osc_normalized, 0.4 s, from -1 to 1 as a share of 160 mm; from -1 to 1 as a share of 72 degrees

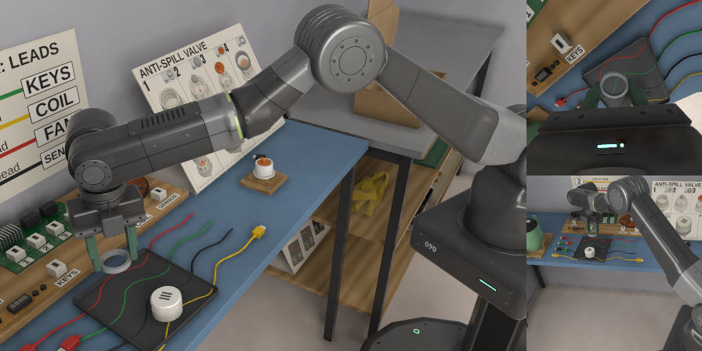R 721 -307 73, 1 -1 -100, -99 12 -1, 50. Camera 894 355 644, -49 -68 -54, -82 58 1

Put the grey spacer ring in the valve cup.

[-0.483, -0.164, 0.117, -0.002, -0.020, 0.000, 0.22]
